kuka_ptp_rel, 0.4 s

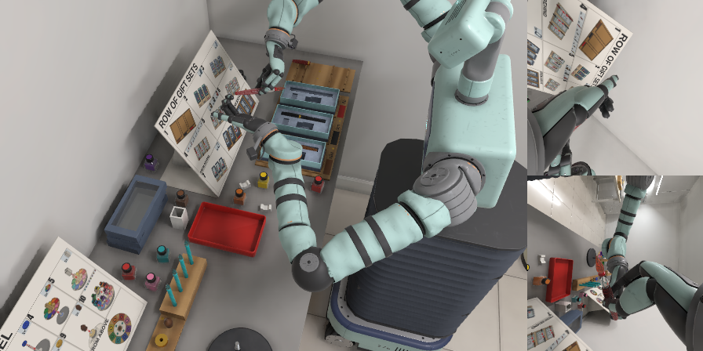R joints 131 54 -124 94 12 44 24, 529 -13 316, 49 48 -73, -56 81 16, 2, tips 13 30 104, 14 52 105, 5 38 53. L joints 60 52 -54 115 -25 -44 -68, 581 72 362, 50 -32 80, -68 43 60, 0, tips 54 -80 67, 19 -54 80, 4 -56 85. Torso joints 238. Base. Camera 274 865 1142, 16 -59 -79, -96 -27 0

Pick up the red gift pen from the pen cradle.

R: PTP_REL {A1 2.10, A2 -4.71, A3 -0.27, A4 -5.18, A5 -11.20, A6 11.89, A7 -5.10}
R: GRIP(0.0)
L: PTP_REL {A1 2.76, A2 2.18, A3 -1.15, A4 -1.43, A5 1.21, A6 5.44, A7 -0.64}
